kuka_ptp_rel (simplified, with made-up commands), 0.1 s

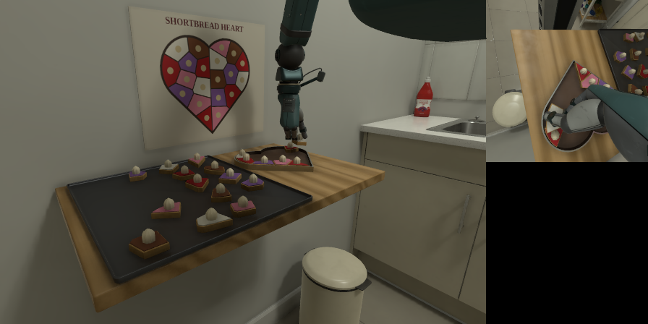R joints 30 62 92 26 -146, 500 -286 55, 27 -54 -80, -36 72 -60, 0, tips 48 36 121, 20 43 118, 5 40 64. Torso joints 841. Base. Camera 26 406 234, 68 -68 -30, -71 -71 -1

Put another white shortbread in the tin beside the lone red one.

PTP_REL {A1 0.00, A2 0.76, A3 -0.38, A4 -0.42, A5 0.70}
